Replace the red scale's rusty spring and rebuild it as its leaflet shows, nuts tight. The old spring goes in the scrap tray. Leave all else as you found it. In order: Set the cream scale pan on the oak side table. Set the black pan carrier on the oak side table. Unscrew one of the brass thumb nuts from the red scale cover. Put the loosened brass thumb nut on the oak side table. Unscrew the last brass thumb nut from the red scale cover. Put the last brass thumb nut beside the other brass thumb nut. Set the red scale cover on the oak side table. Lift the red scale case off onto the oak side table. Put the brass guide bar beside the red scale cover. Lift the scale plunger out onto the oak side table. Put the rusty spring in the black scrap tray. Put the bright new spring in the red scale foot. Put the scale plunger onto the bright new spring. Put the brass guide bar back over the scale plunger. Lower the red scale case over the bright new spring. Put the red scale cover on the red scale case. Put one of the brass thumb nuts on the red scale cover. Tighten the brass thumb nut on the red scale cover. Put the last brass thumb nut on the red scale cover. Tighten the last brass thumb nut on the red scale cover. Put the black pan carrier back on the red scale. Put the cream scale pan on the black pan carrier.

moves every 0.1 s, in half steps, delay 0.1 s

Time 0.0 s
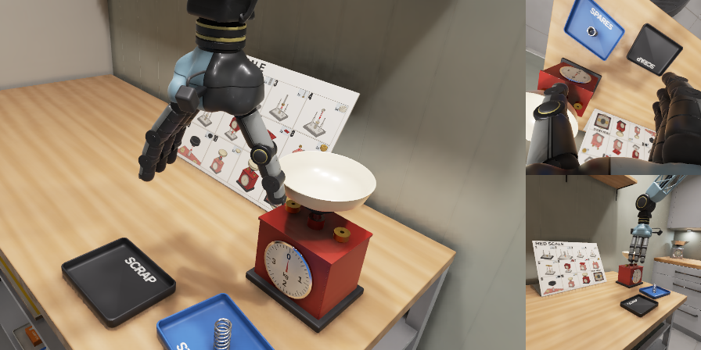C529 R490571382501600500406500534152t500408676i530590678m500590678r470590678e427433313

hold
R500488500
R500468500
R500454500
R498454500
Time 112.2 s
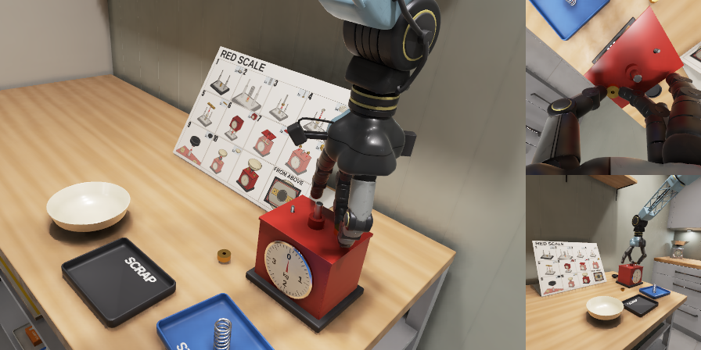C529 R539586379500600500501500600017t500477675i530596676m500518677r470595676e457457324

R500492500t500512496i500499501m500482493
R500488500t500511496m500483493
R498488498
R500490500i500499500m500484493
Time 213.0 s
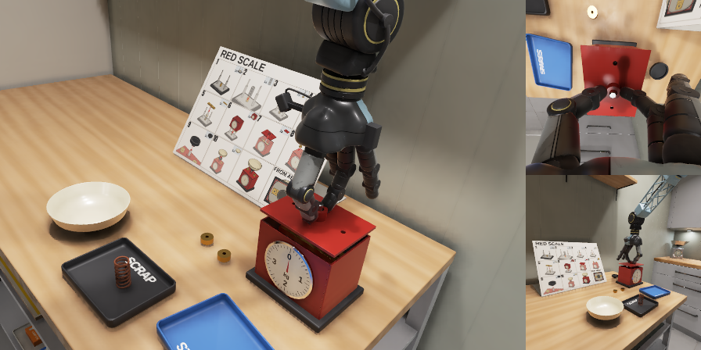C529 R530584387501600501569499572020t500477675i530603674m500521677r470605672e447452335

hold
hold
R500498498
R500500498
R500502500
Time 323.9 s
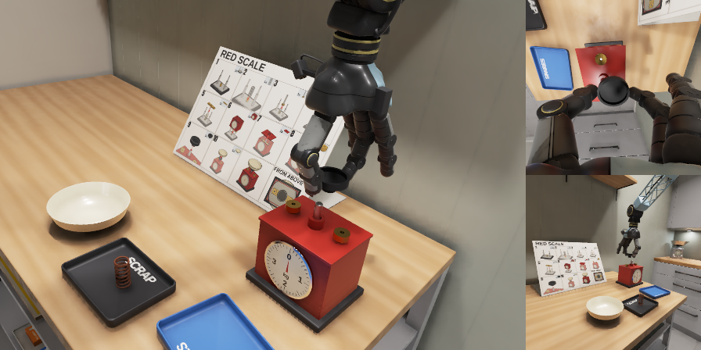C529 R533573390503600502576497565050t500462676i530596676m500536678r470598676e444450336

R484500486500488502500
hold
hold
R500500500498500500500
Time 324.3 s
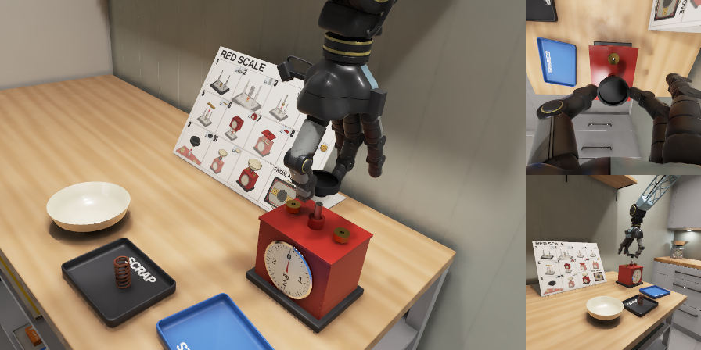C529 R530573387502600502571497571050t500462676i530596676m500536678r470598676e442447333

R500500500
Re503500494
hold
hold
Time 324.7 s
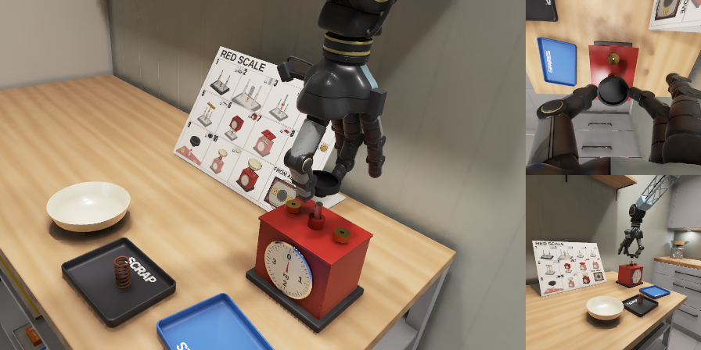C529 R530573387502600501570498571050t500462676i530596676m500536678r470598676e442448333

R500512498
R500524498
R502528496
R500522498
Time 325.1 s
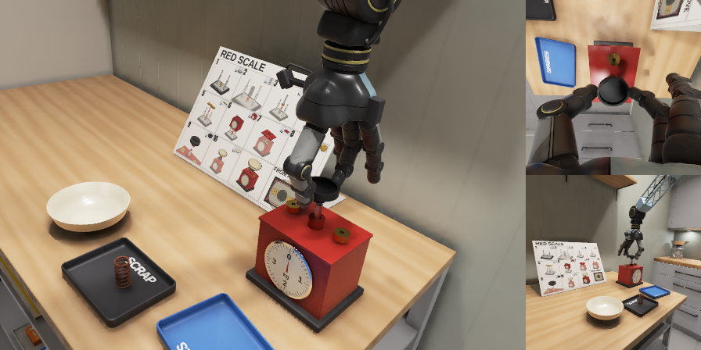C529 R530576387502600501571498571050t500462676i530596676m500536678r470598676e443448333

R498520498
R500520500
R500514500
hold
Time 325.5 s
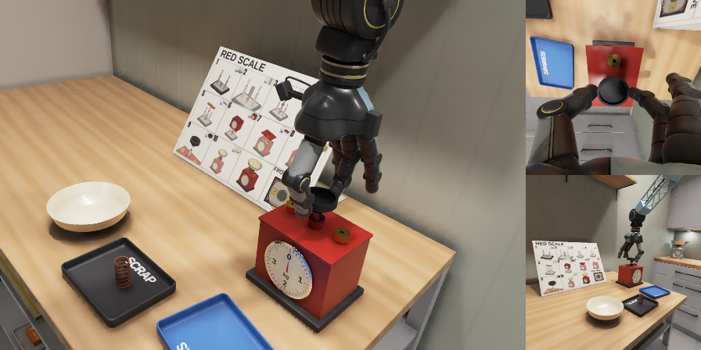C529 R530580387502600501571498571050t500462676i530596676m500536678r470598676e445450334

hold
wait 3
Rt500505499i500499500m500492498
R500500500t500500499i500501500m500499500
R500500500500498500500t500499500i500501500m500501500
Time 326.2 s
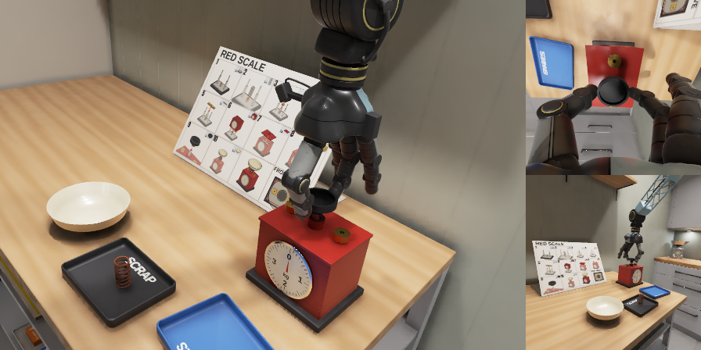C529 R530580387502600502571498571051t500462676i530595676m500536678r470598676e445450334

Rt500499500
Rt500499500i500499500m500501500
Rt500499500m500501500
Rt500495500i500501499m500505500r500502499
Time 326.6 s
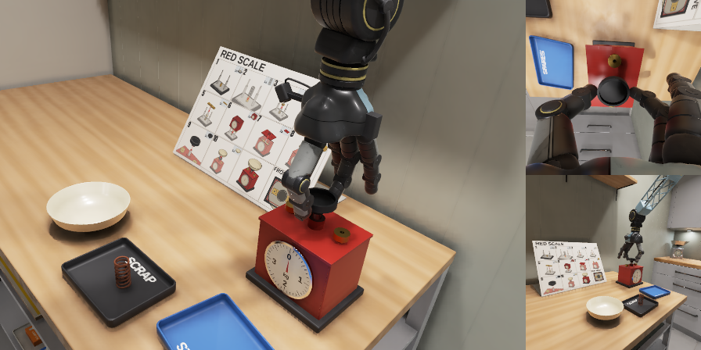C529 R530580387502600502570498571054t500460676i530597676m500538678r470598676e445450334

R500498500t500498500i500513493m500502500r500512493
R500478500t500496500i500516491m500504500r500515491
R498452500t500494500i500518489m500506500r500516490
R490442503t500491500i500515489m500509500r500515490
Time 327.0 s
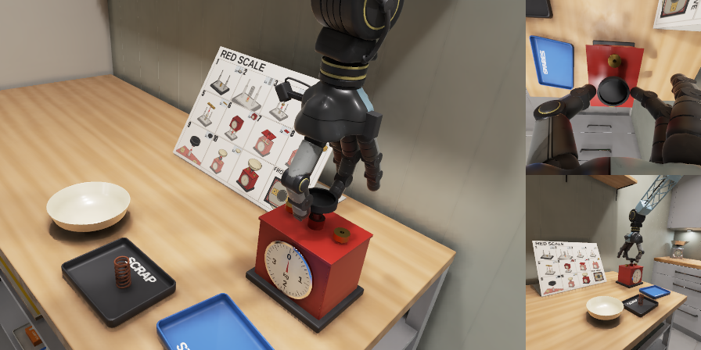C529 R530579387502600501570498571060t500457676i530605671m500541678r470606671e445450334

R477452508t500489500i500512491m500511500r500512491
R453482517t500488500i500509493m500511500r500508493
R430510525t500487500m500512500r500504496
R411528533t500487500i500502498m500512500r500503497
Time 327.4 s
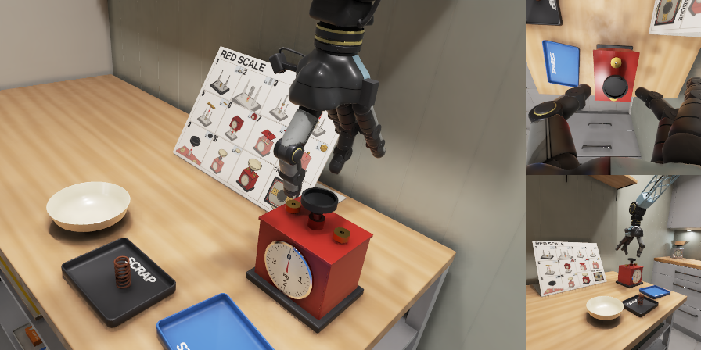C529 R525570388502600502570497571081t500447676i530622659m500552678r470621660e439445332

R401532536t500487500i500501499m500512500r500505496
R399534534t500487500m500512500r500505496
R399534534498500502500t500487500i500503497m500512500r500504496
R399536534t500487500m500511500r500501499
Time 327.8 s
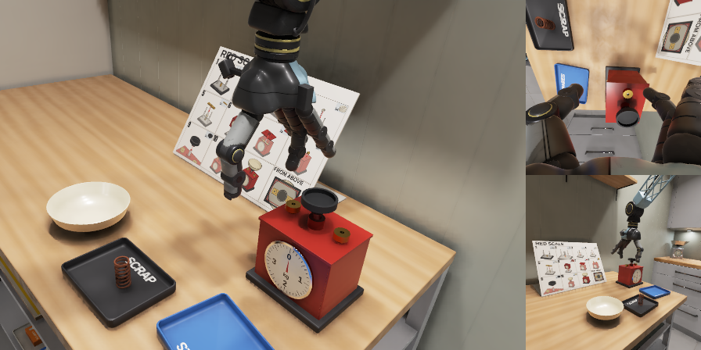C529 R506577395502600502570497571110t500433676i530622659m500566678r470624658e431441335

R399536536t500487500m500511500r500501499
R399536534t500488500m500511500r500503497
R399534534t500491501i500504496m500512500
R399534534t500493501m500510499
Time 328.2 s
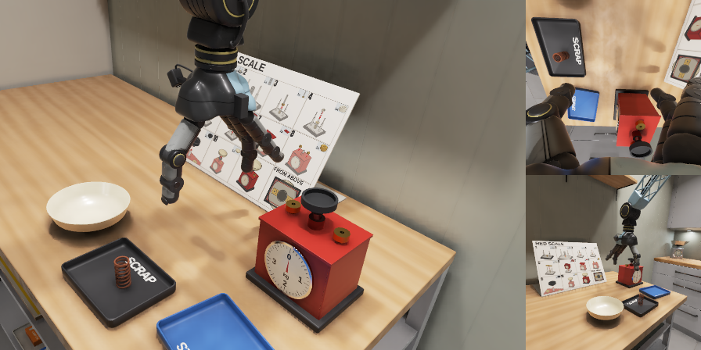C529 R485584403501600501570498571139t500418676i530622659m500580678r470623659e423439340

R399534536t500494501m500506500
R401536536t500494499
R401536536
R399536534498500502500
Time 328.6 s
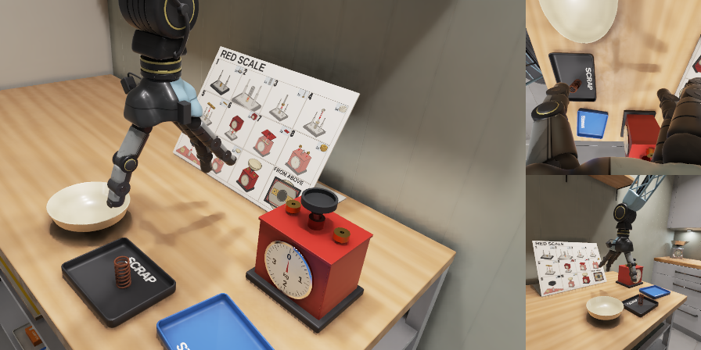C529 R464591410501600501570498571152t500409677i530622659m500591678r470622659e416438346

R399534534
R399536534e473508533
R401534534
R413530531
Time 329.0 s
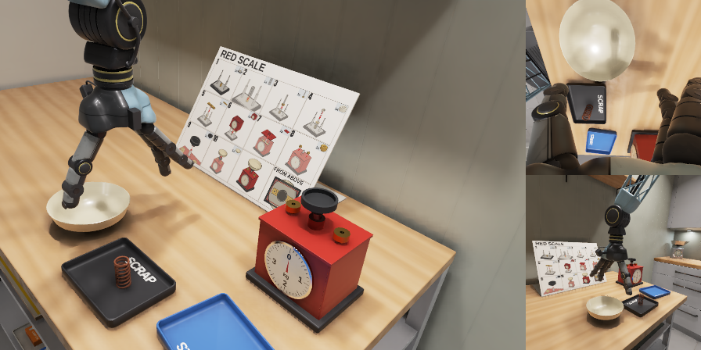C529 R441600418501600500570500571152t500408676i530622659m500590678r470622659e408440355

R428526527
R455516515
R481506506
hold
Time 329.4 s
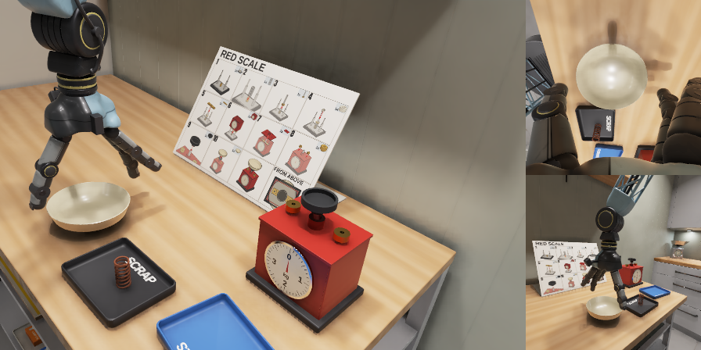C529 R429604422501600500570500571152t500408676i530622659m500590678r470622659e404441359

hold
R500518500
R500536498
R502542498
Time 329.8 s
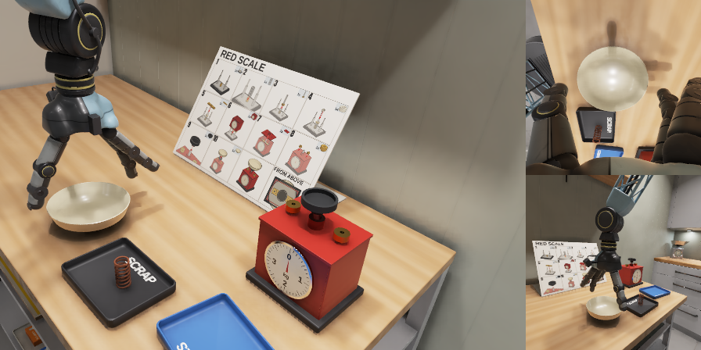C529 R428605423500600500570499571152t500408676i530622659m500590678r470622659e404442360

R502534500t500502500i500503498m500498500r500503497
R500524500t500506500m500495500
R500520500t500509500m500492500
R500512500500498500500t500510500m500490500r500503497
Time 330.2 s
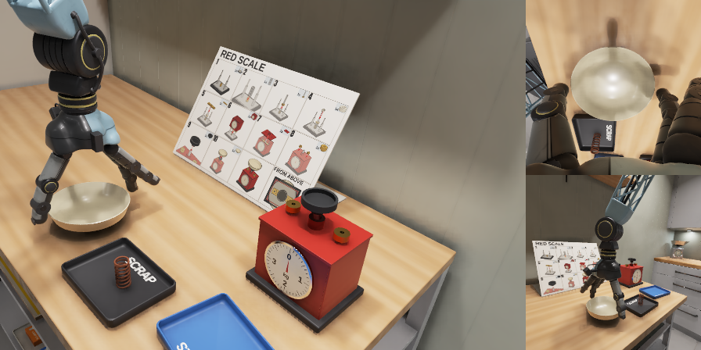C529 R428613422500600500570500571152t500410676i530623658m500588679r470622660e407446364

Rt500510500m500490500
Rt500501501m500501500r500503497
Rt500501502i500497503m500495503r500502498
Rt500504503i500493506m500488504r500498502
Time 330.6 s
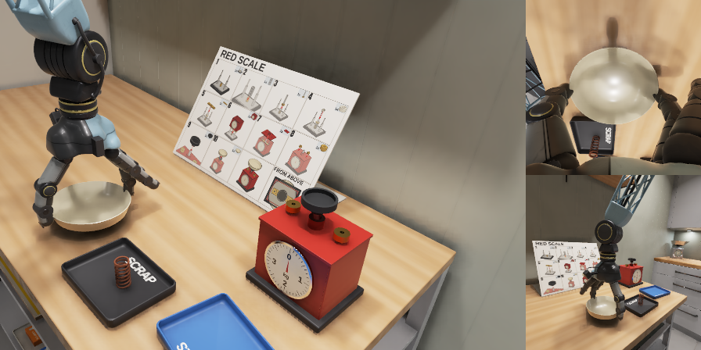C529 R428614422500600500570500572140t500418676i530624657m500581678r470621660e407446365

Rt500507503i500493506m500484504r500494505
R500496498t500509502i500492506m500484502r500492506
R500480498t500510502i500492506m500486502r500492506
R504462498i500492506r500494505
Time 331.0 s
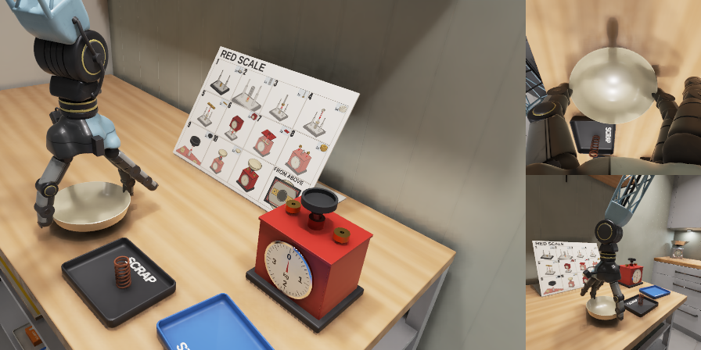C529 R428614422500600500570500572138t500416677i530616664m500578679r470614666e407446364

R521448494i500492505r500494504
R543446486i500492505r500496502
R570444477i500492505m500486503r500498501
R587444469i500492505
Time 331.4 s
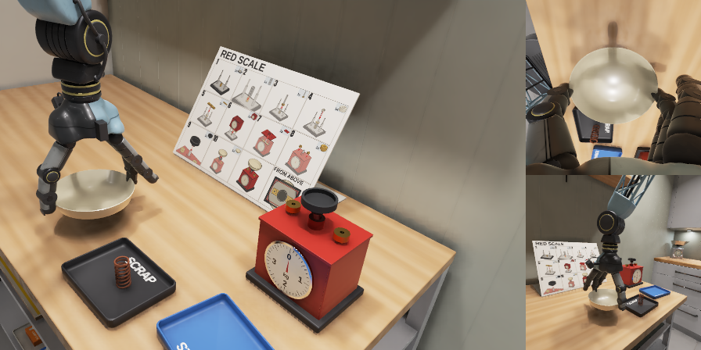C529 R434604420500600500570499572138t500417677i530607670m500579679r470604673e408440356

R597444466i500492504
R597446466
R597444468
R597444466i500496501
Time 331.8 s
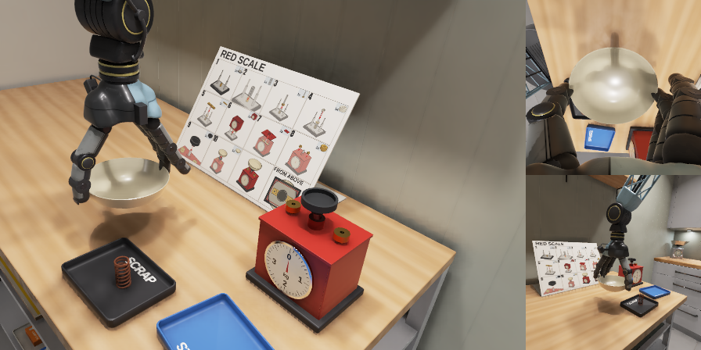C529 R451594414500600501569500572138t500418677i530598675m500579679r470603673e412438348

R597444466
R597444466500502500500
R595444466
R597444466
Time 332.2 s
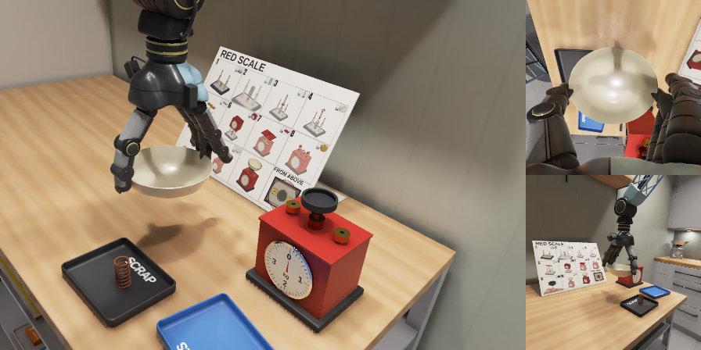C529 R474581407500600501570500571138t500418677i530594676m500579679r470603673e417436339

R595444468
R595446468
R591450469e532506479
R587456469
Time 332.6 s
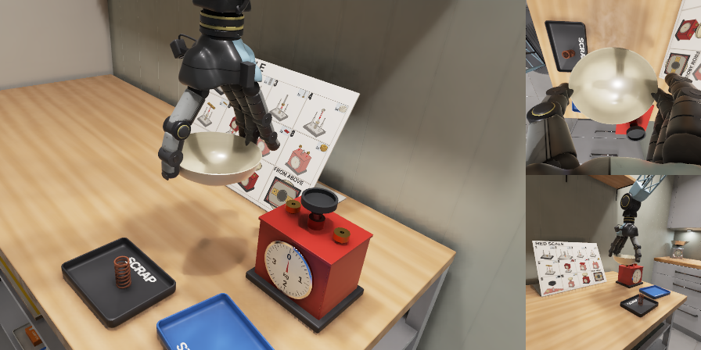C529 R491571401500600500570500571138t500418677i530594676m500579679r470603673e421436335

R587472469
R589488469
R599498466
R605500463
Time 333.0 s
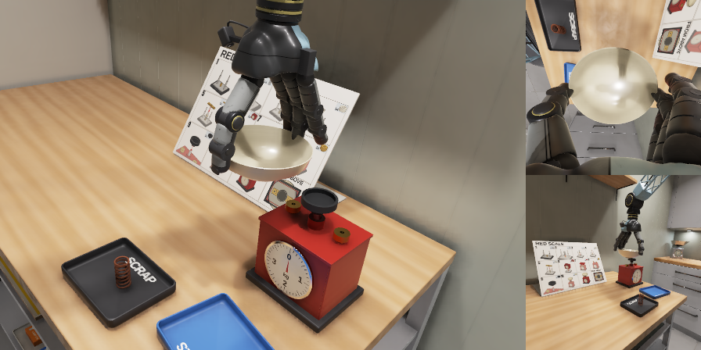C529 R509564394500600500570500571138t500418677i530594676m500579679r470603673e429439333

R593500468
R572500475
R539498488
R514498495
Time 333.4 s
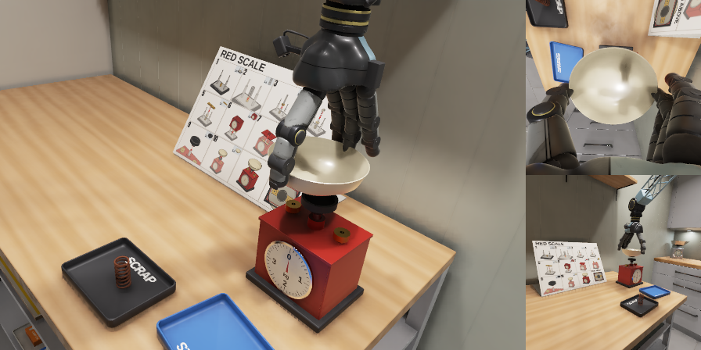C529 R528565388499600500570500571138t500418677i530594676m500579679r470603673e440445333

hold
hold
R498512500
R498526500
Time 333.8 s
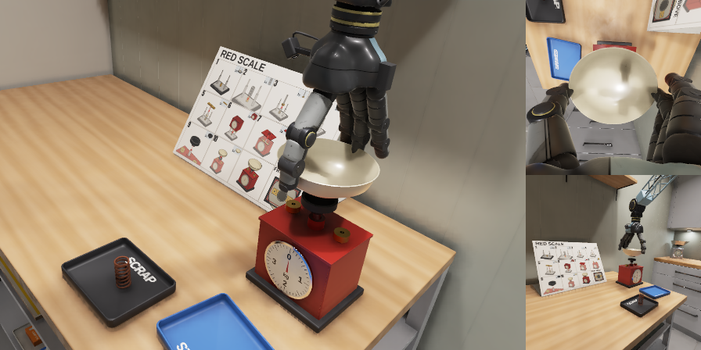C529 R530565387500600500570500571138t500418677i530594676m500579679r470603673e440446333

R498530500498502500500
R500524500
R500512500500500500500
R500504498
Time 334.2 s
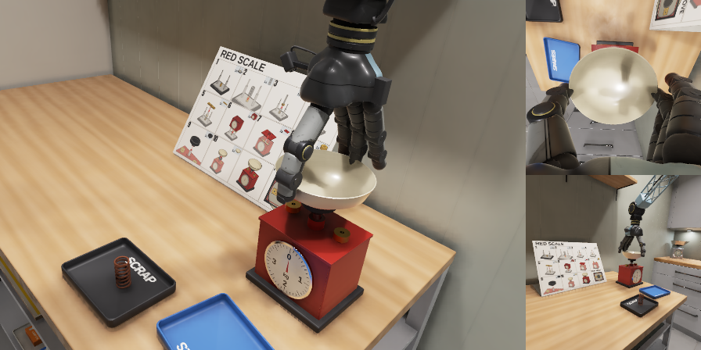C529 R530570387500600499571501571138t500418677i530594676m500579679r470603673e442448334

hold
hold
Rt500506501m500489502r500504498
Rt500502501m500496501r500501499
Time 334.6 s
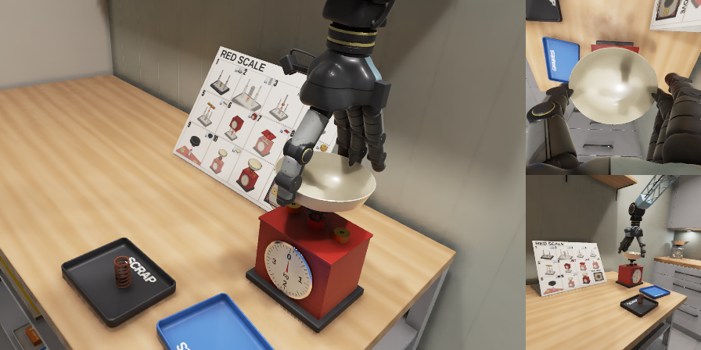C529 R530570387500600500571500571138t500418677i530594676m500579679r470603673e442448334

Rt500499500m500501500r500501500
Rr500499501
Rm500501500
Rt500499501
Rt500497501i500504498m500504501r500502499
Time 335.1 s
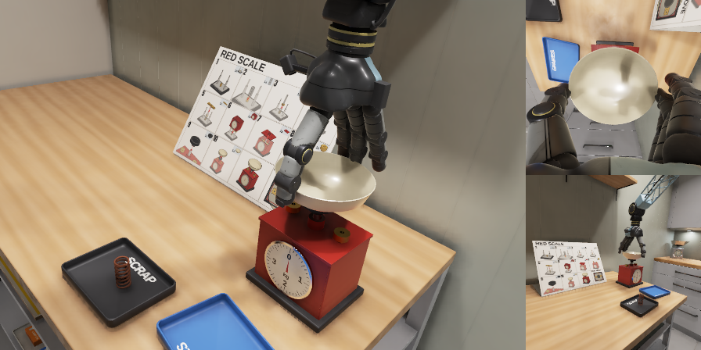C529 R530570387500600500571500571142t500416676i530594676m500581679r470604673e442448334

R500478500t500493500i500512494m500509500r500508494
R500450500t500493499i500516491r500514490
R491428495i500521488r500510492
R479426488i500515491
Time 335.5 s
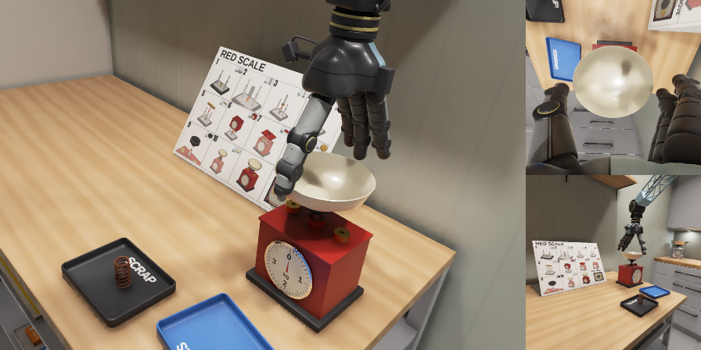C529 R530564387500600500571500571152t500409676i530606670m500590679r470610669e441446333

R457434474i500511492r500512490
R435446458i500507494r500511491
R420452448i500506495r500512490
R416454444r500509492
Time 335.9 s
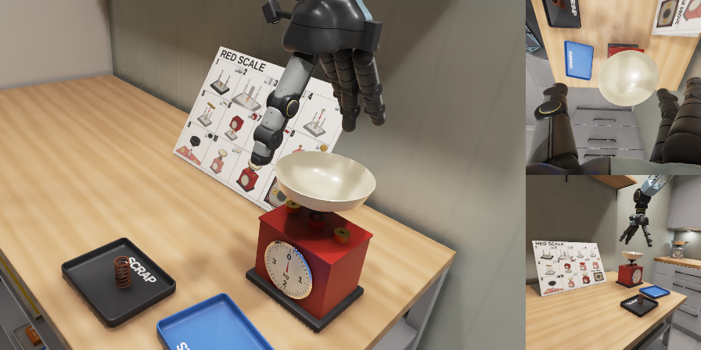C529 R520551381501600500571500571152t500407676i530621660m500590679r470618663e430438327

R425460451r500505496
R438468460r500505496
R461480476r500503498
R485492489r500501499
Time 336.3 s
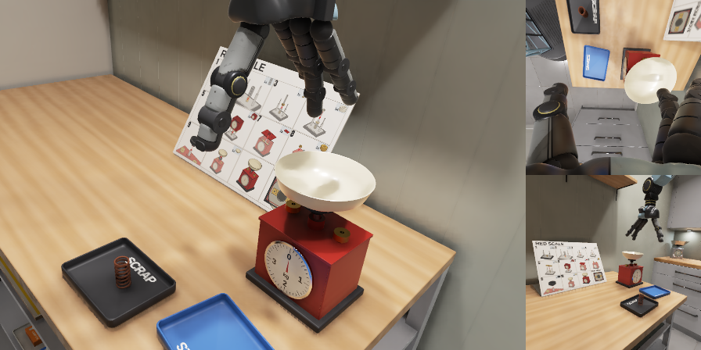C529 R505544371501600500570499571152t500407676i530625657m500590679r470624657e415428318

hold
hold
hold
hold
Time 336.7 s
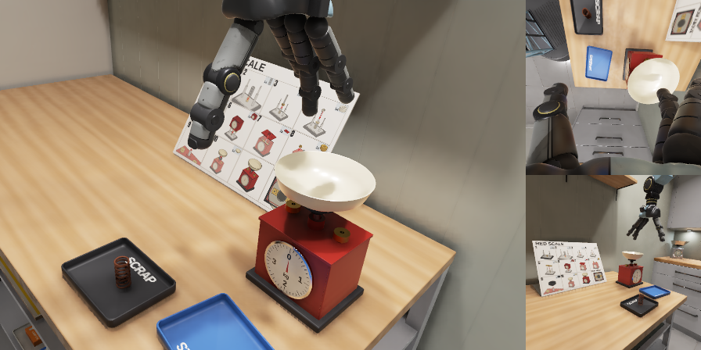C529 R505543371500600500570500571152t500407676i530624657m500590679r470625657e413427318

hold
hold
hold
hold
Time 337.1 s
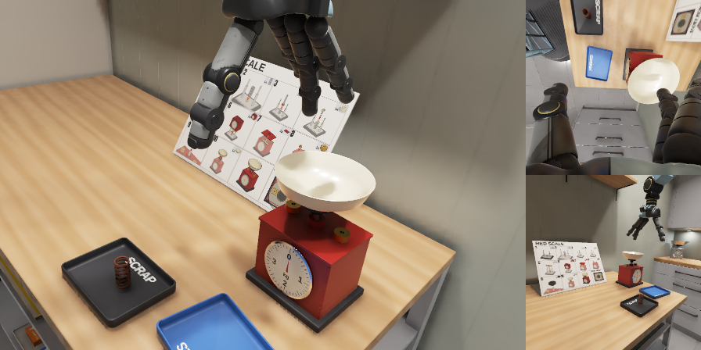C529 R505543371500600500571500571152t500407676i530624657m500590679r470625657e413427318

hold
hold
hold
hold
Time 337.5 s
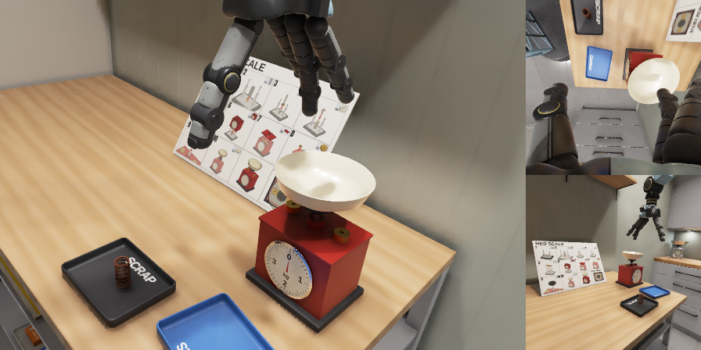C529 R505543371500600500571500571152t500407676i530624657m500590679r470625657e413427318

done
